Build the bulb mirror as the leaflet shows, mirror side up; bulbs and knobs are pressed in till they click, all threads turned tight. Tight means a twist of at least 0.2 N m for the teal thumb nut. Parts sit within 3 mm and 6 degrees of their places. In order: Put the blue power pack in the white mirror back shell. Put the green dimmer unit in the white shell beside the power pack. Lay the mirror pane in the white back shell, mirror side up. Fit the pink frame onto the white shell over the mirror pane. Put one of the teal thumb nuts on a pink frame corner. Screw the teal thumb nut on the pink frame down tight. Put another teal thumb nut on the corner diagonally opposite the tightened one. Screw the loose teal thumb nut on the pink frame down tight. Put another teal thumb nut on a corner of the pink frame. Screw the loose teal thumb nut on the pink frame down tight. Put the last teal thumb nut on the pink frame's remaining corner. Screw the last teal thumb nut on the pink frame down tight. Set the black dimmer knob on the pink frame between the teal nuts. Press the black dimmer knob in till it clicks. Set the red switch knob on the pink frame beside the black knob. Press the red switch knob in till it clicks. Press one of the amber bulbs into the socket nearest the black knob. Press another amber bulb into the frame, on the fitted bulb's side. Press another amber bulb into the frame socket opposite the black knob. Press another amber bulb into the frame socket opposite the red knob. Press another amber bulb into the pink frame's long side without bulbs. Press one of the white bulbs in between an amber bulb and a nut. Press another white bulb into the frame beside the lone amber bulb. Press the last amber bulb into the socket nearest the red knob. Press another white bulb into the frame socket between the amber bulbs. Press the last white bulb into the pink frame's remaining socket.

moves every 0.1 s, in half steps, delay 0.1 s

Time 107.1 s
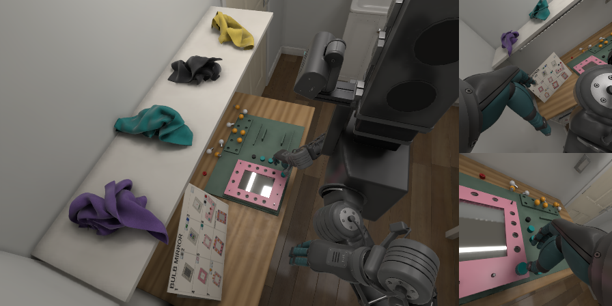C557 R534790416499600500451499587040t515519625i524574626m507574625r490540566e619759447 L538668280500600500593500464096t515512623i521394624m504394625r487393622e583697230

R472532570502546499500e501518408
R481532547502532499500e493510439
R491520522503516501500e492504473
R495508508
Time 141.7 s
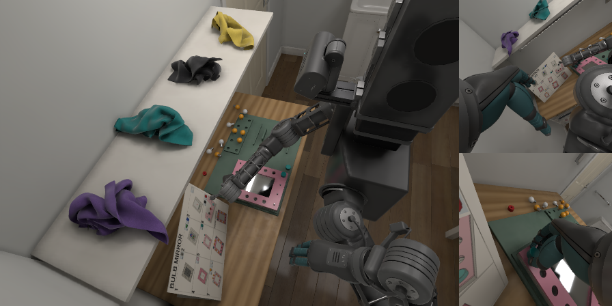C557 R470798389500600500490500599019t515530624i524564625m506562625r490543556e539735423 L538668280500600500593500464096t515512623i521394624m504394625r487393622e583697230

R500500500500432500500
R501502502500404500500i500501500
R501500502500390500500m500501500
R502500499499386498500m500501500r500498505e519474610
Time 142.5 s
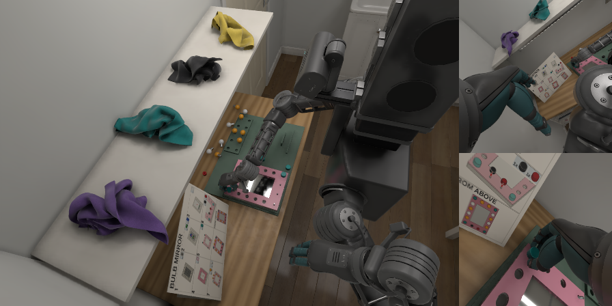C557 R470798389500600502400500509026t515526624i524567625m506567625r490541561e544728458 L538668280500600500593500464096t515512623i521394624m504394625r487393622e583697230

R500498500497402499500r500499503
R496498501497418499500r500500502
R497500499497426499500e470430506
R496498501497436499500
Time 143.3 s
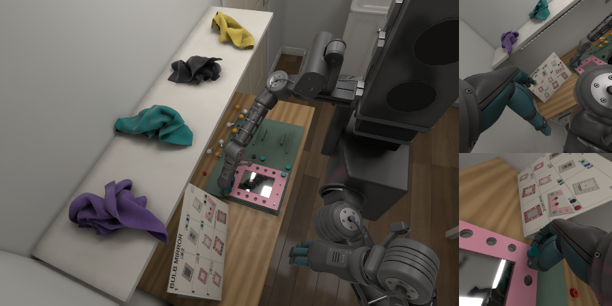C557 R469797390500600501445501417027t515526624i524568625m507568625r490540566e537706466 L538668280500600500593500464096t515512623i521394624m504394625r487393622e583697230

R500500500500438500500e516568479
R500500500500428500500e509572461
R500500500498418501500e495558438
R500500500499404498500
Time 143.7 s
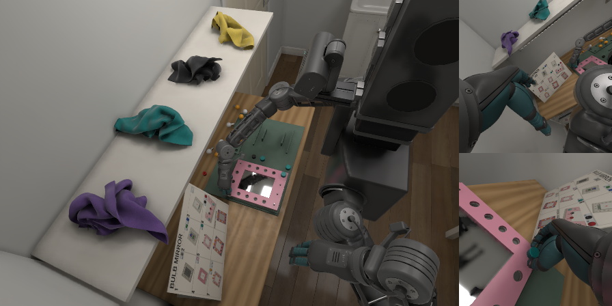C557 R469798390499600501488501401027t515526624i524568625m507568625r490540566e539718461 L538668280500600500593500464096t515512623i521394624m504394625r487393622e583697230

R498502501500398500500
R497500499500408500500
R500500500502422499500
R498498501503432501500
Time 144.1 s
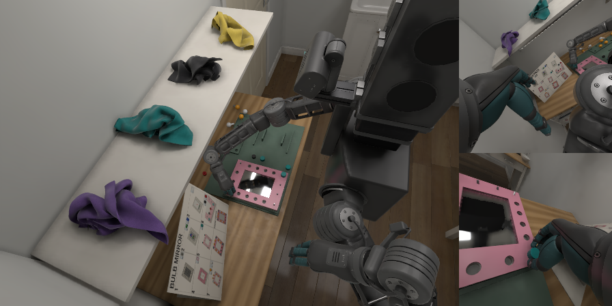C557 R470798390500600500553500415027t515526624i524568625m507568625r490540566e532720440 L538668280500600500593500464096t515512623i521394624m504394625r487393622e583697230

R496498499503456501500
hold
hold
hold
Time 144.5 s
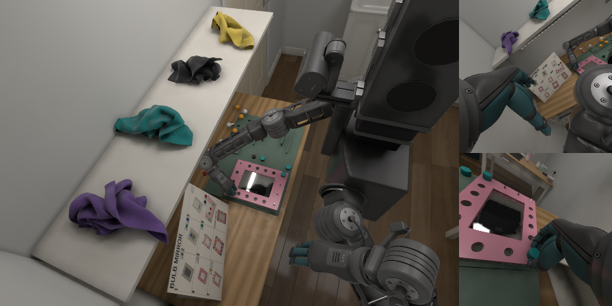C557 R469798390500600500573500431027t515526624i524568625m507568625r490540566e528717423 L538668280500600500593500464096t515512623i521394624m504394625r487393622e583697230

hold
hold
R501500502500502500500t500505500i500495500m500495500
R500500500500506500500
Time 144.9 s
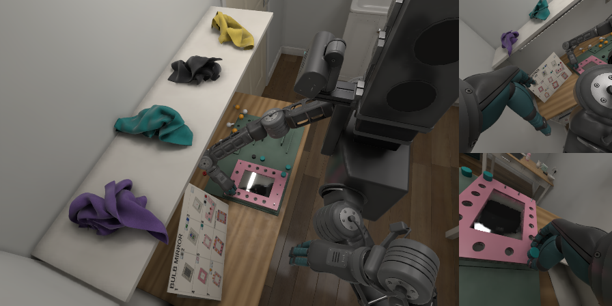C557 R469798390500600501573501431027t515526624i524568625m507568625r490540566e528717423 L538668280500600500593500464096t515512623i521394624m504394625r487393622e583697230

R501500502500518500500i500495500m500495500
R500500500501534502500t499500500i500499500m500499500
R499500503501562502500t500506498i499497499m499498499e522514609
R499500503500586500500t501511497i499495498m499495497r500500497
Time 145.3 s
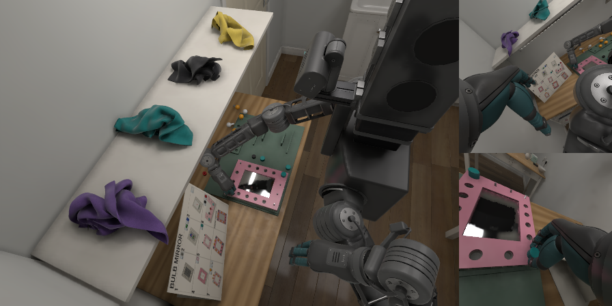C557 R469798390499600501559502419021t515528625i524564626m507565626r490540566e529718432 L538668280500600500593500464096t515512623i521394624m504394625r487393622e583697230

R501500504499598498500t502514496i499493498m499493497
R501500502498602501500r500500497
R501500502499596503500i499492498m500492497r500500497e545496590
R501500502499584503500
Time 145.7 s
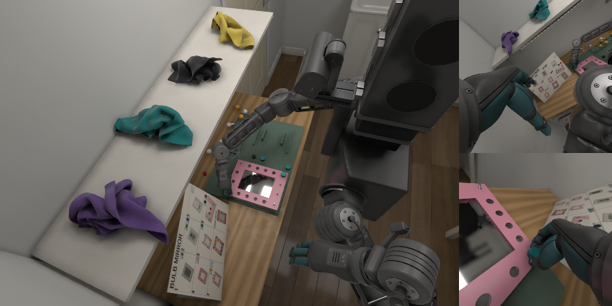C557 R469798390500600502502502400018t515531624i524564625m506564625r490540563e538722455 L538668280500600500593500464096t515512623i521394624m504394625r487393622e583697230

R500500500498572501500r500500497
R500500500498568501500r500501497e520496533
R500500500500568500500e529520521
R502500499500568500500
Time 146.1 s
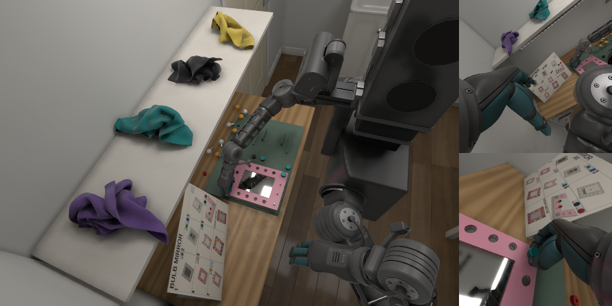C557 R470798390500600501444501417018t515531624i524563625m506564625r490541559e544719466 L538668280500600500593500464096t515512623i521394624m504394625r487393622e583697230

R502500499501570502500r500501498
R500500500501578502500
R499500498501588502500
R499500498501598502500
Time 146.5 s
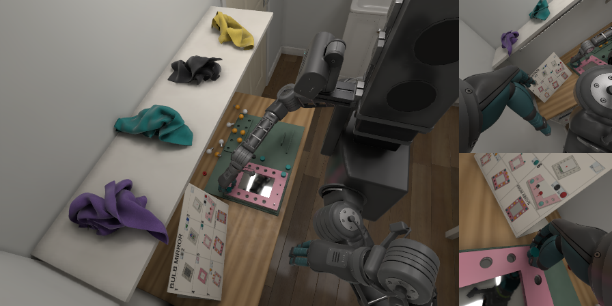C557 R470798390500600501409500458018t515531624i524563625m506564625r490542556e550727467 L538668280500600500593500464096t515512623i521394624m504394625r487393622e583697230

R499500498501606502500
R497498499501612502500t503513497r500501499
R497498499501616502500e487542400
R497500499502616499500
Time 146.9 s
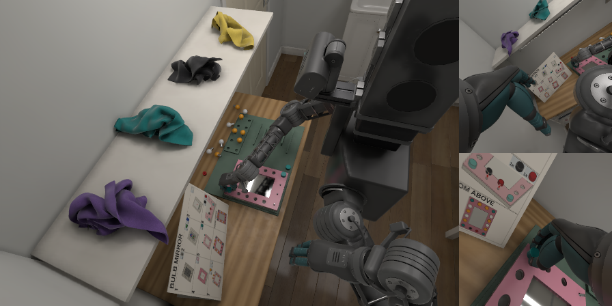C557 R470798390499600500405500533018t515530624i524563625m506563625r490543556e553740454 L538668280500600500593500464096t515512623i521394624m504394625r487393622e583697230

R497500499502614499500e469510386
R499500498502614499500t504515495i498495498m500494498e452480396
R500500500502614499500e435450409
R500498500504594499500e444446427
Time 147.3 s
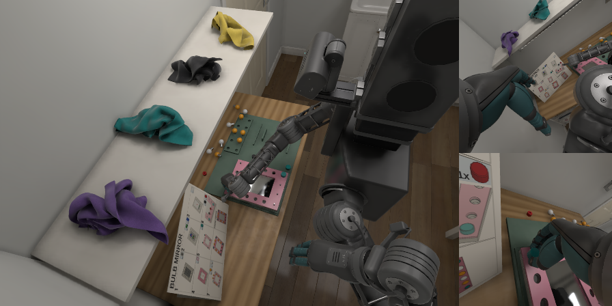C557 R469798389499600499460500592018t515530624i523562625m506563625r490543555e547742432 L538668280500600500593500464096t515512623i521394624m504394625r487393622e583697230

R500498500504550499500
R500498500502516499500
hold
Rt502512497m500495498
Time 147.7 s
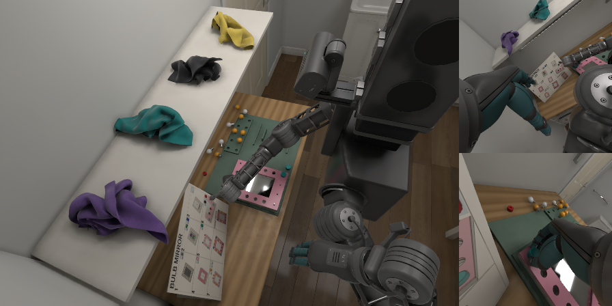C557 R469798389499600501492499600018t516530624i523563625m506563625r490543555e540736422 L538668280500600500593500464096t515512623i521394624m504394625r487393622e583697230

R498498501499498498500t501507498i500497499m500497499
Rt500501500i500499500m500499500e494492506
R498498501500490500500t500498500i500502500m500502500
R498498501500476500500t500497500i500503500m500503500
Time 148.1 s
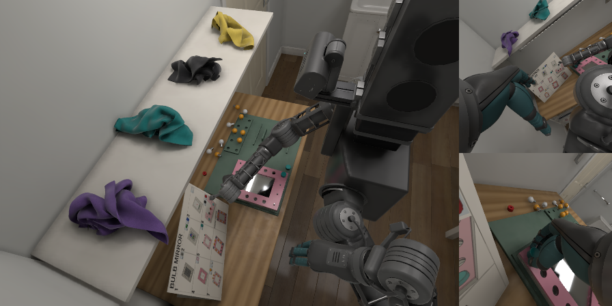C557 R469798389500600500491499600019t515529624i523563625m506564625r490543555e539735423 L538668280500600500593500464096t515512623i521394624m504394625r487393622e583697230

R500500500500452500500
R501500502500420500500e509496584
R503502501501396497500i500501500m500502500r500499503
R503502503501388497500i500501500r500499505e514476614
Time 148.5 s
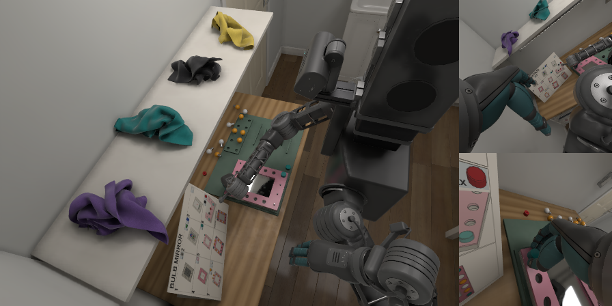C557 R469798389499600501458499591025t515526624i523566625m506567626r490543555e540735433 L538668280500600500593500464096t515512623i521394624m504394625r487393622e583697230

R502500499499386498500m500501500r500499505
R503500501497386499500r500499505e519458604
R501500502497386499500r500499504
R501500502497386499500r500499504e508442576
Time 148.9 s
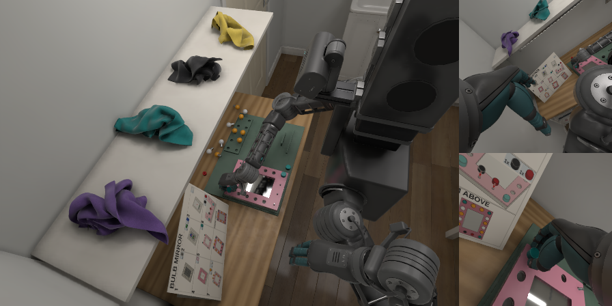C557 R470798389500600502402499521026t515526624i523567625m506568625r490541562e543729455 L538668280500600500593500464096t515512623i521394624m504394625r487393622e583697230

R500500500497394499500r500499503
R498498501497410499500
R498498501497424499500e476434515
R498498501497432499500
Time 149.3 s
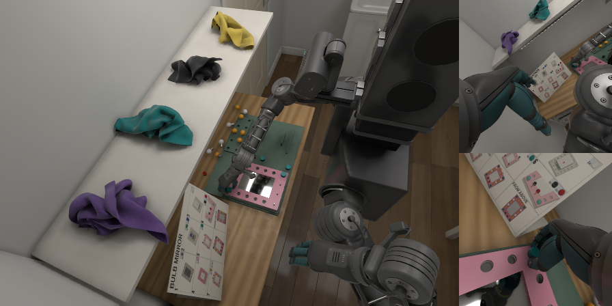C557 R470798390500600502413501451026t515526624i523567625m506568625r490540566e543717467 L538668280500600500593500464096t515512623i521394624m504394625r487393622e583697230

R496496501497442499500
R496498501499450498500
R496498501500454500500
R497500499500454500500
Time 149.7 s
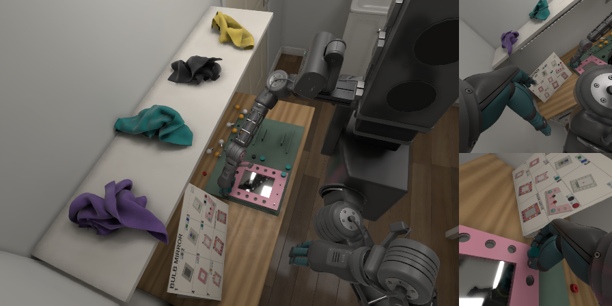C557 R470798390500600502440501420027t515526624i523567625m506568626r490540566e537705466 L538668280500600500593500464096t515512623i521394624m504394625r487393622e583697230

R499500498499448498500e516558490
R499500498499438498500e520578478
R500500500498428501500e511574460
R500500500498418501500e493558434
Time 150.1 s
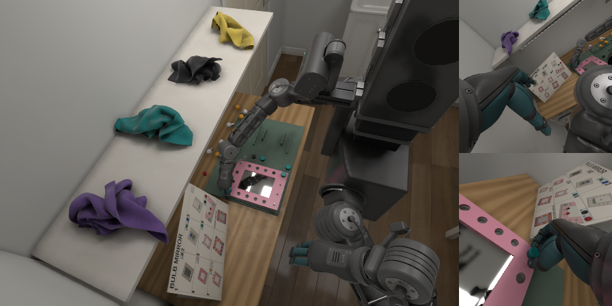C557 R469798390500600502469502405027t515526624i523567625m506568626r490540566e539714463 L538668280500600500593500464096t515512623i521394624m504394625r487393622e583697230

R500502500500404500500
R500502500500398500500
R497498499500410500500
R497500499502424499500
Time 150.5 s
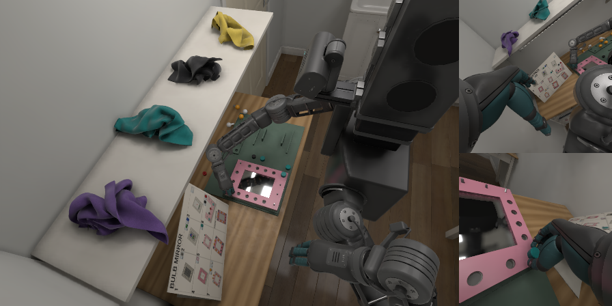C557 R469798390500600500542500409027t515526624i523567625m506568626r490540566e534721446 L538668280500600500593500464096t515512623i521394624m504394625r487393622e583697230

R498500501503434501500
R498498501503458501500
R499498503
hold
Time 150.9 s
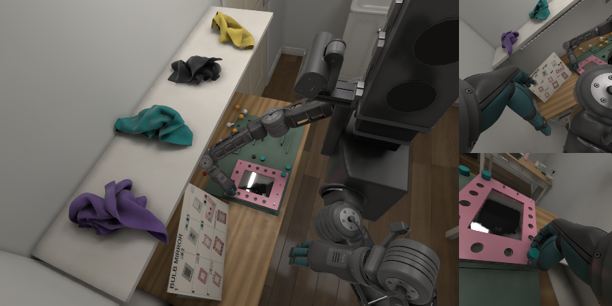C557 R470798390500600499572500431027t515526624i523567625m506568626r490540566e528718425 L538668280500600500593500464096t515512623i521394624m504394625r487393622e583697230

hold
hold
hold
Rt500504500i500496500m500495500
R498500501500504500500
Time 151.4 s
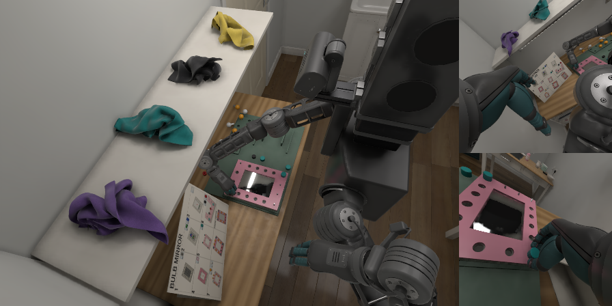C557 R469798390500600500572501431027t515526624i523567625m506568626r490540566e528717424 L538668280500600500593500464096t515512623i521394624m504394625r487393622e583697230

R498500501500518500500t500504500i500496500m500494500
R499500503500536500500t500504500i501500500m500499499
R499500503501560502500t500502500i500499500m500497499e526518606
R501502502500582500500t501507498i499496499m500494497r500500498
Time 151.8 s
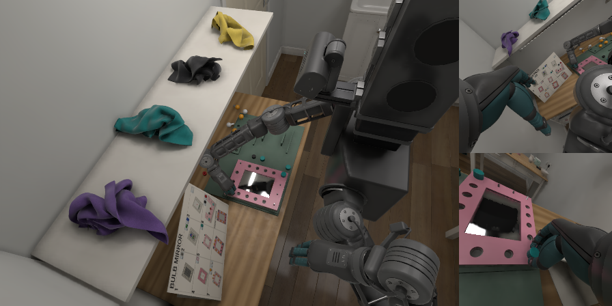C557 R469798390500600501563501422020t515530624i524565626m506565626r490540566e529719431 L538668280500600500593500464096t515512623i521394624m504394625r487393622e583697230

R503500501500596500500t501511497i498492498m499491497r500500497
R501500502500602500500t502512496r500500497e555512610
R501500502498598501500r500500497
R499500503499586503500r500500497
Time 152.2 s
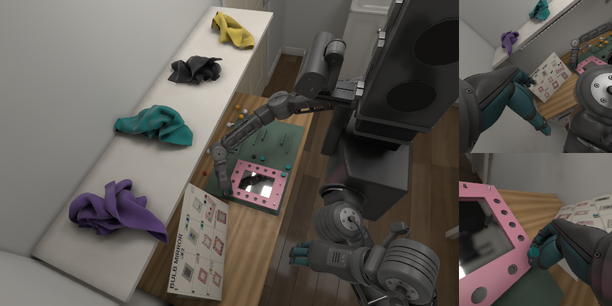C557 R469798390500600502504502400018t515531624i524564625m506564625r490540563e538722455 L538668280500600500593500464096t515512623i521394624m504394625r487393622e583697230

R501500502499574503500r500500497
R501500502500570500500r500501497
R501500502500568500500e519502523
R500500500501566502500t501511497r500501498
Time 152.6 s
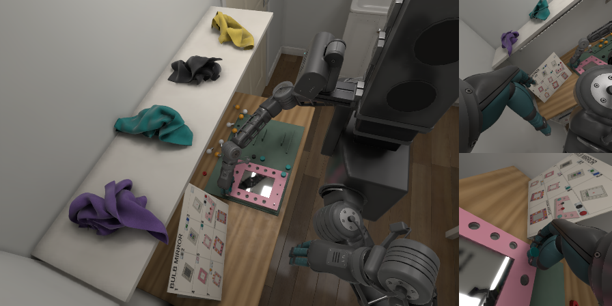C557 R470798390500600501449501414017t515531624i524564625m505563625r490541559e544721466 L538668280500600500593500464096t515512623i521394624m504394625r487393622e583697230

R502500499499566503500
R500500500500572500500r500501498
R500500500500584500500t501509497i499494498m501495498
R499500498501596502500t501511497i499493498m501494498r500501499
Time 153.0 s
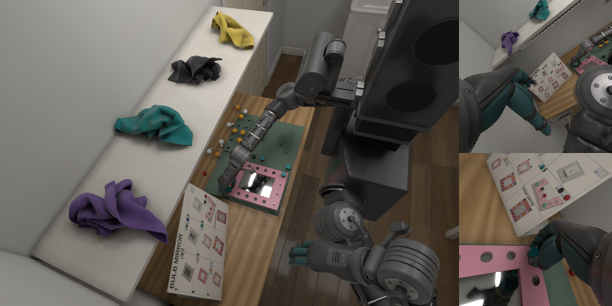C557 R470798390500600501415501448017t515531624i524564625m505563625r490542557e549726467 L538668280500600500593500464096t515512623i521394624m504394625r487393622e583697230

R499500498501604502500
R499498498501610502500e497550420
R497498499503614501500
R497498499503616501500
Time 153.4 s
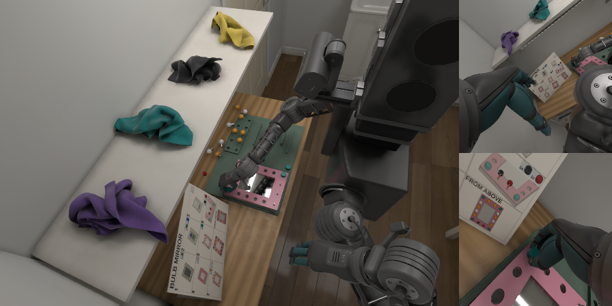C557 R470798390500600500402500518018t515531624i524563625m506563626r490543556e552739455 L538668280500600500593500464096t515512623i521394624m504394625r487393622e583697230

R497498499502616499500e474518386
R500500500502614499500t503513496e454486397
R500500500502614499500e437454408
R498498501502600499500e440444422
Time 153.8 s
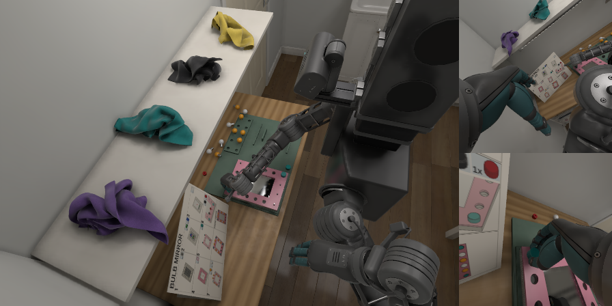C557 R470798390499600500447500585018t514530624i524562625m507563626r490543556e547742433 L538668280500600500593500464096t515512623i521394624m504394625r487393622e583697230

R498498501502560499500
hold
hold
Rt503510497i499496498m500496498e493492505
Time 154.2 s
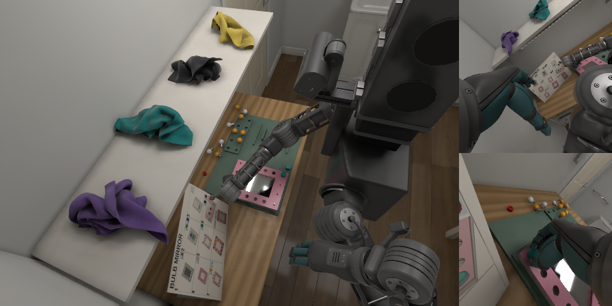C557 R469798390499600501492499600018t514530624i524562625m506563626r490543556e539735423 L538668280500600500593500464096t515512623i521394624m504394625r487393622e583697230

R498498501500494500500t501504499i499498499m500498499
R498498501500480500500t500499500i500501500m500501500
R498498501499464498500t500498500i500503500m500503500
R498498501499432498500t500497500i500503500m500503500e504494571
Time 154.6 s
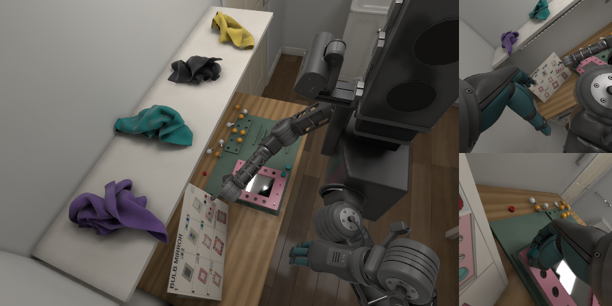C557 R469798390499600501486499599020t515529624i524563625m506564626r490543556e539735425 L538668280500600500593500464096t515512623i521394624m504394625r487393622e583697230

R500500500500404500500m500502500
R505502502502390499500
R504502501501386497500e515470612
R503500501499386498500i500501500m500502500r500499503
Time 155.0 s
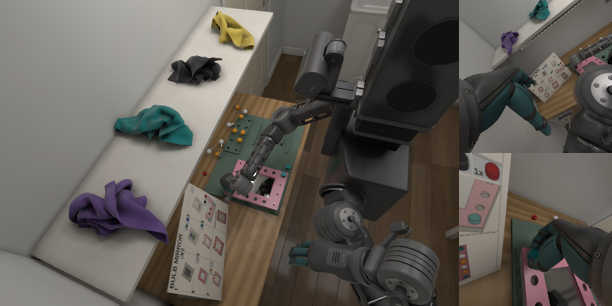C557 R469798390499600501431498573025t515526624i524566625m506567626r490543556e541733443 L538668280500600500593500464096t515512623i521394624m504394625r487393622e583697230

R501500502499386498500m500501500r500498506e516452596
R502500499499386496500r500498506
R500498500497388497500r500499505e502436565
R500500500497402499500r500500504
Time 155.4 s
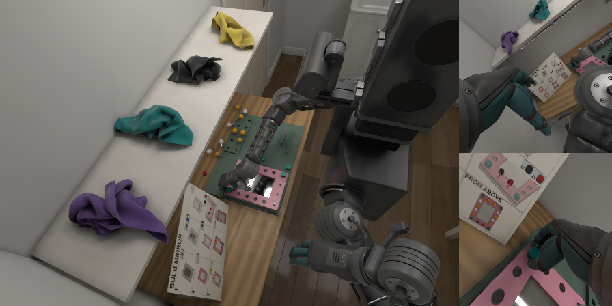C557 R470798390499600502400499509027t515526624i524567625m506568626r490541560e543724462 L538668280500600500593500464096t515512623i521394624m504394625r487393622e583697230

R499500503497418499500r500500503
R500500500497428499500e470430505
R496498501497438499500
R496496501497448499500i500500501
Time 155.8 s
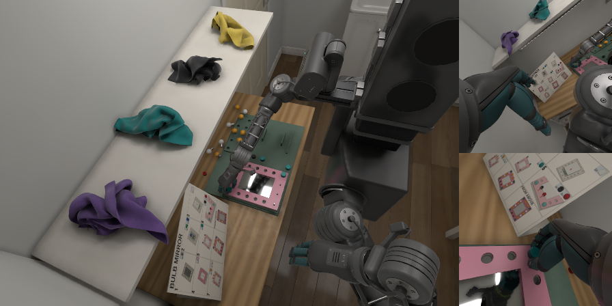C557 R470798390500600502420501439027t515526624i524567625m506568626r490540565e540710468 L538668280500600500593500464096t515512623i521394624m504394625r487393622e583697230

R496498501499454498500
R496498501500456500500
R497500499500454500500e516550496
R501502497499444498500e523576487
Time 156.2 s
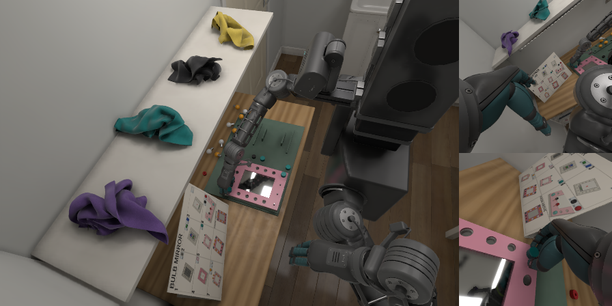C557 R469797390499600501446501416027t515526624i524568626m506568626r490540565e536704465 L538668280500600500593500464096t515512623i521394624m504394625r487393622e583697230

R500500500499432498500e516578469
R498498501498424501500e502566448
R500500500498410501500e482544421
R500502500500398500500
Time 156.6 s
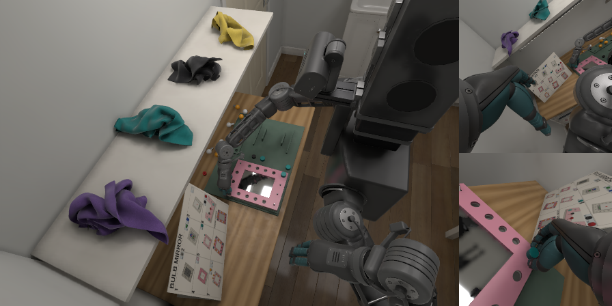C557 R469797390500600501489501401027t515526624i524567626m506568626r490540566e539719459 L538668280500600500593500464096t515512623i521394624m504394625r487393622e583697230

R499500498500404500500i500500499
R497500499503418501500
R498502501503426501500
R498498501503444501500
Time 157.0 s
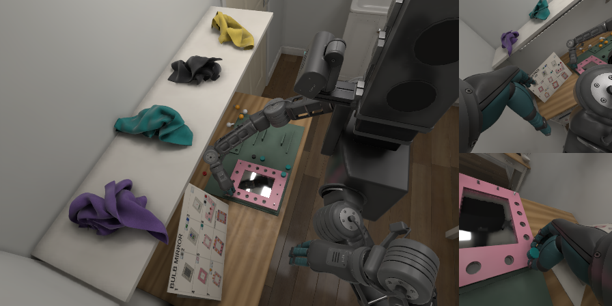C557 R469798390500600500553500415027t515526624i524567625m506568626r490540566e531720437 L538668280500600500593500464096t515512623i521394624m504394625r487393622e583697230

hold
R499500504504492501500
hold
hold
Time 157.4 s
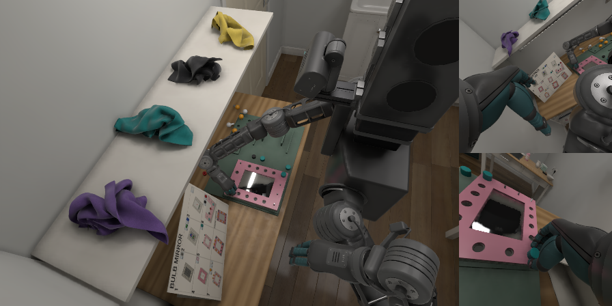C557 R470798390500600500573500431027t515526624i524568625m506568626r490540566e528717424 L538668280500600500593500464096t515512623i521394624m504394625r487393622e583697230

hold
hold
R498500501500502500500t500504500i500496500m500494499
R498500501500506500500
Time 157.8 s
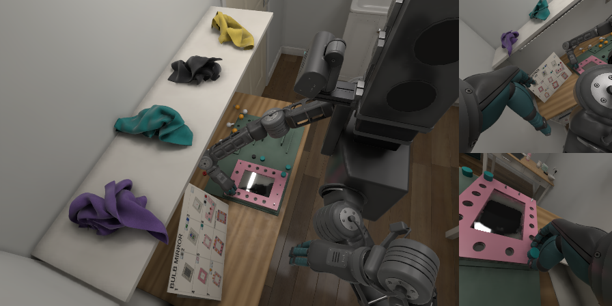C557 R469798390500600501573501432027t515526624i524567625m506568626r490540566e528717423 L538668280500600500593500464096t515512623i521394624m504394625r487393622e583697230

R500500500500520500500m500499500
R499500503500536500500t500503500i500501500m500501500
R499500504500562500500t501503499i499498499m500498499e526518608
R501500502500584500500t502513496i499492498m499491497r500500498
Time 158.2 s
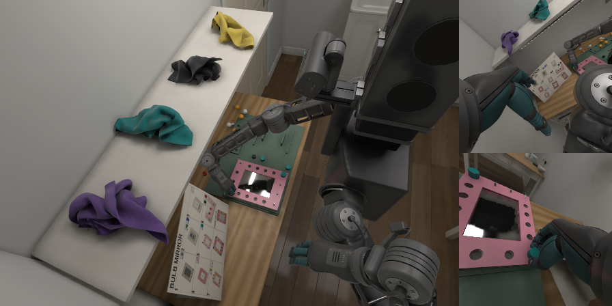C557 R469798390500600501559501419021t515530624i524566625m507566626r490540566e529719431 L538668280500600500593500464096t515512623i521394624m504394625r487393622e583697230

R503500503500598500500t503523492i498487496m499487495r500500497
R501500502498602501500t503525491i498486496m499486495e555510610
R501498502499598503500m500487495r500500497
R501498502499586503500i498486496r500500497
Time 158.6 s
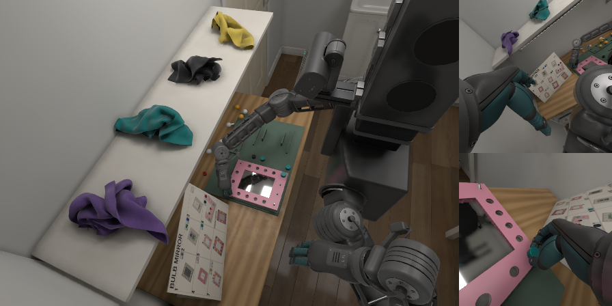C557 R469798390500600502493502400016t514532623i524564625m506563625r490541563e539722455 L538668280500600500593500464096t515512623i521394624m504394625r487393622e583697230

R502500499498576501500t504524490e530496547
R502500499498572501500m499487494r500501497e532514531
R502500499500570500500t504522492i498488496m499488495e532526518
R501498497500570500500t504523491i497487496r500501497
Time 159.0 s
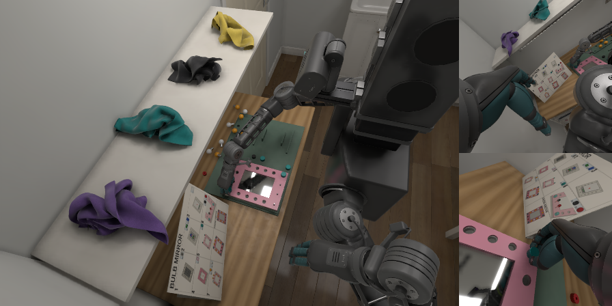C557 R470798390500600501442501419016t514532623i524564625m506563625r490541559e546722466 L538668280500600500593500464096t515512623i521394624m504394625r487393622e583697230

R499498498501572502500t505524490m499487494
R499500498501580502500t506525490r500501498
R499498498501590502500
R498498501501602502500
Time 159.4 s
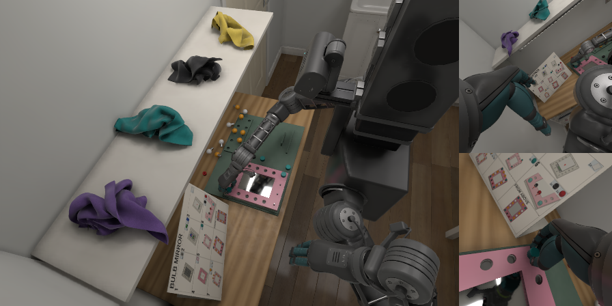C557 R470798390500600501408500461016t511532623i524563625m506563625r490542556e551730466 L538668280500600500593500464096t515512623i521394624m504394625r487393622e583697230

R496498501501610502500
R496498501501614502500t511525490m500485494r500501500e493546411
R496498501503614501500
R498498505503582501500t515525490
